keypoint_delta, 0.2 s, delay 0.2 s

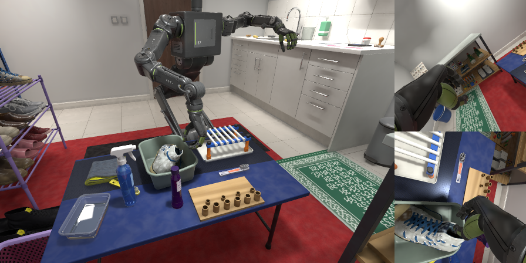R -40 440 737, -59 81 -2, 80 57 -18, 20, tips 15 30 123, 21 64 125, 4 65 125, -12 65 122, -28 68 109. L 544 130 1326, 11 92 -37, -25 39 89, 30, tips 15 -24 124, 21 -69 126, 4 -70 125, -13 -71 121, -27 -72 110. Base. Camera 631, 0 47 88, 100 0 0

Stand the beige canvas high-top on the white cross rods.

R489515484492493497498500497t500498500i500501500m500500500r500500500l500500500 L500500500499502504501498496t500500500i500500500m500500500l500500500 B500500500
